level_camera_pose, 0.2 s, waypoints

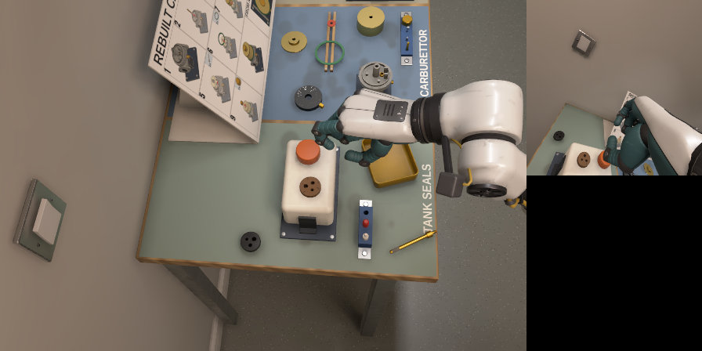R 24 711 365, -45 89 4, -84 -44 31, 9, tips 18 30 106, 18 64 107, 6 43 74, -10 40 66, -21 39 59. Base. Camera 1815, -11 90 42, 99 12 0
R506678341455589504416456531009t500500500i500500500m500500500r500500500l500500500 B500500500

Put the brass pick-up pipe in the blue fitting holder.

R507679341458591504410458508010t500499501i500502501
